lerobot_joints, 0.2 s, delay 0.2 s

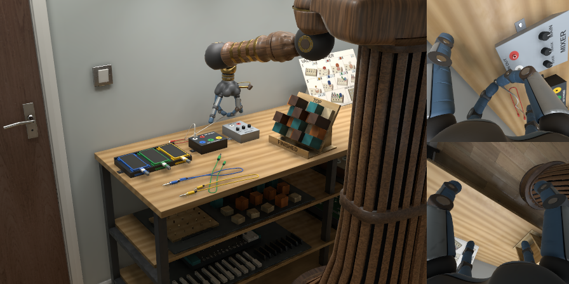R joints 100 83 -89 134 86 -96 -57, 412 -497 283, 0 0 -100, 0 100 0, 195, tips 0 -110 179, 109 0 179, 0 109 179, -109 0 179. L joints 29 75 -98 62 80 -80 66, 817 231 73, -5 5 -100, -85 -52 2, 2, tips 0 10 163, 123 0 174, 0 -12 163, -130 0 170. Torso joints 405. Base. Camera -1331 1165 938, 85 -34 -39, -38 -93 -1
{"right_j1.pos": 100.5, "right_j2.pos": 82.7, "right_j3.pos": -88.6, "right_j4.pos": 133.8, "right_j5.pos": 85.6, "right_j6.pos": -96.1, "right_j7.pos": -57.0, "right_grip.pos": 100, "right_thumb_x.pos": 0.0, "right_thumb_y.pos": -109.6, "right_thumb_z.pos": 178.9, "right_index_x.pos": 109.5, "right_index_y.pos": 0.0, "right_index_z.pos": 179.0, "right_middle_x.pos": 0.0, "right_middle_y.pos": 109.4, "right_middle_z.pos": 179.0, "right_ring_x.pos": -109.4, "right_ring_y.pos": 0.0, "right_ring_z.pos": 179.0, "left_j1.pos": 28.8, "left_j2.pos": 75.3, "left_j3.pos": -98.0, "left_j4.pos": 61.7, "left_j5.pos": 79.7, "left_j6.pos": -80.2, "left_j7.pos": 66.4, "left_grip.pos": 1, "left_thumb_x.pos": 0.0, "left_thumb_y.pos": 9.8, "left_thumb_z.pos": 162.9, "left_index_x.pos": 122.5, "left_index_y.pos": -0.4, "left_index_z.pos": 174.2, "left_middle_x.pos": 0.0, "left_middle_y.pos": -12.0, "left_middle_z.pos": 163.0, "left_ring_x.pos": -130.4, "left_ring_y.pos": 0.4, "left_ring_z.pos": 169.7, "t1.pos": 405.0, "forward.pos": 0.0, "left.pos": 0.0, "turn_left.pos": 0.0}

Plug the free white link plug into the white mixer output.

{"right_j1.pos": 100.5, "right_j2.pos": 82.7, "right_j3.pos": -88.5, "right_j4.pos": 134.0, "right_j5.pos": 85.6, "right_j6.pos": -96.1, "right_j7.pos": -56.8, "right_grip.pos": 100, "right_thumb_x.pos": 0.0, "right_thumb_y.pos": -109.6, "right_thumb_z.pos": 178.9, "right_index_x.pos": 109.4, "right_index_y.pos": 0.0, "right_index_z.pos": 179.0, "right_middle_x.pos": 0.0, "right_middle_y.pos": 109.4, "right_middle_z.pos": 179.0, "right_ring_x.pos": -109.4, "right_ring_y.pos": 0.0, "right_ring_z.pos": 179.0, "left_j1.pos": 20.0, "left_j2.pos": 74.4, "left_j3.pos": -95.7, "left_j4.pos": 55.6, "left_j5.pos": 79.6, "left_j6.pos": -84.4, "left_j7.pos": 86.8, "left_grip.pos": 0, "left_thumb_x.pos": 0.0, "left_thumb_y.pos": 1.3, "left_thumb_z.pos": 155.9, "left_index_x.pos": 121.7, "left_index_y.pos": -0.4, "left_index_z.pos": 174.3, "left_middle_x.pos": 0.0, "left_middle_y.pos": 1.6, "left_middle_z.pos": 152.9, "left_ring_x.pos": -122.1, "left_ring_y.pos": 0.4, "left_ring_z.pos": 173.7, "t1.pos": 404.9, "forward.pos": 0.0, "left.pos": 0.1, "turn_left.pos": 0.0}
